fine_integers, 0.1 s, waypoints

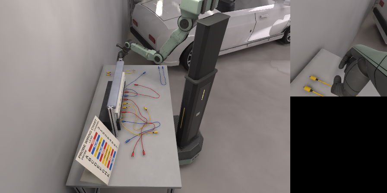R 713 253 918, -3 57 -82, 84 -43 -33, 13, tips 22 34 129, 23 79 131, 8 53 90, -13 48 80. Base. Camera -769 1047 1977, 58 -45 -68, -62 -78 -1
71261,25280,91807,-22514,-12462,-3542,1272,2203,3409,12893,2307,7929,13057,778,5252,8960,-1350,4849,7952,0,0,0

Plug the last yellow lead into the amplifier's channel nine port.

72684,31017,88832,-21455,-15916,-4342,1383,2267,3363,12905,2295,7923,13049,817,5278,8975,-1348,4849,7961,89,0,9
